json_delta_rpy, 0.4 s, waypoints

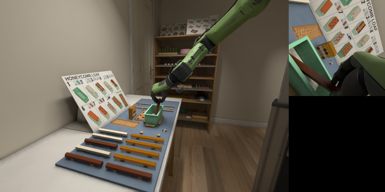R 229 -564 116, -41 -33 -85, 56 -83 5, 10, tips 15 34 124, 24 59 125, 6 59 125, -10 42 56. Base. Camera 772 -68 330, -64 -73 -25, -75 66 -1

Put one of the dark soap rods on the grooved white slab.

{"arm": {"position": {"x": 0.1, "y": 1.3, "z": -17.8}, "rotation": {"roll": 2.0, "pitch": -0.3, "yaw": -0.7}, "grip": 0.00, "thumb": {"thumb_x": 1.0, "thumb_y": 11.8, "thumb_z": -3.5}, "index": {"index_x": -1.0, "index_y": -5.9, "index_z": -2.0}, "middle": {"middle_x": -0.3, "middle_y": -6.5, "middle_z": -2.6}, "ring": {"ring_x": 0.0, "ring_y": 0.0, "ring_z": -0.1}}}
